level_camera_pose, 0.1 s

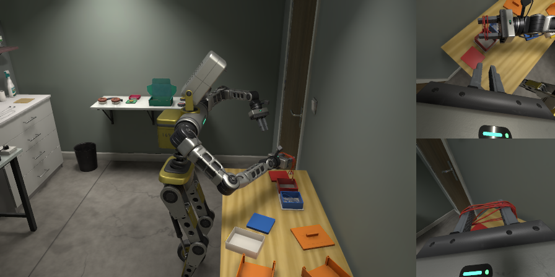R 440 823 1556, 72 15 68, 69 0 -73, 54. L 324 711 1693, 30 79 -54, -87 0 -49, 16. Base. Camera 1801, 0 41 91, 100 1 0
R610706639572515568569500427054 L581678673530579446413500451016 B500500500

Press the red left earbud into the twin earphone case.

R610717638574524563565500424054 L581684676529581449414500450016
